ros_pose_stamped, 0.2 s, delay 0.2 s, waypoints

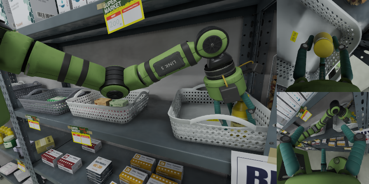R 368 -91 347, 36 91 -22, 92 -39 -9, 102. L 629 100 59, 39 -6 -92, 32 -93 19, 56. Camera 281 -153 251, 27 93 -25, 95 -30 -8
right_pose: {position: {x: 0.3677, y: -0.0911, z: 0.3466}, orientation: {x: -0.667, y: -0.409, z: -0.499, w: 0.373}}
right_gripper: {position: 0.1019}
left_pose: {position: {x: 0.6293, y: 0.1004, z: 0.0586}, orientation: {x: 0.963, y: 0.182, z: 0.190, w: 0.065}}
left_gripper: {position: 0.0561}

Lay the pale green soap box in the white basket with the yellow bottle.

right_pose: {position: {x: 0.3677, y: -0.0911, z: 0.3467}, orientation: {x: -0.667, y: -0.409, z: -0.499, w: 0.373}}
left_pose: {position: {x: 0.6157, y: 0.1080, z: 0.0806}, orientation: {x: 0.962, y: 0.183, z: 0.191, w: 0.068}}
left_gripper: {position: 0.0891}
